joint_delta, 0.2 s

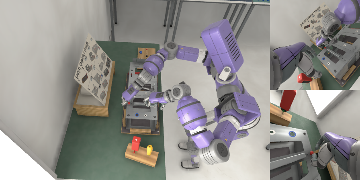R joints 120 16 -92 78 67 -55 21, 638 46 164, 17 -13 -98, 71 71 3, 9, tips 18 29 106, 18 64 107, 6 44 71, -10 40 63. L joints 136 59 -79 121 83 -81 47, 478 163 316, 2 0 -100, -96 29 -2, 60, tips 15 -9 124, 24 -84 125, 6 -84 125, -10 -40 66. Torso joints 404. Base. Camera 580 769 1211, 1 -62 -78, -100 -5 3

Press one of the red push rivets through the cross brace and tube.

R483481536423597501422501t500500500i500500500m500500502r500500502 L500500500500500500500501t500500500i500500500m500500500r500500500 B500500500
